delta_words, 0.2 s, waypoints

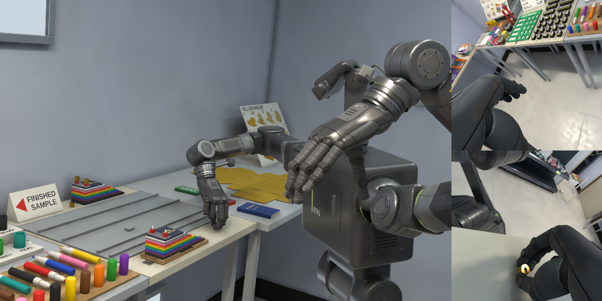R 22 540 1619, 0 100 0, 51 0 -86, 7, tips 16 37 123, 23 59 125, 6 59 125, -10 40 63, -21 39 57. L 170 201 794, 0 100 0, 95 0 31, 96, tips 15 12 123, 21 -106 124, 4 -106 125, -13 -107 122, -28 -104 102. Base. Camera 556, 2 19 98, 100 -10 0

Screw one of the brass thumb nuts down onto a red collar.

R tipaway 0 close 7t501509497i499495498m500496498r500500497l501501498 L left 1 B500500500
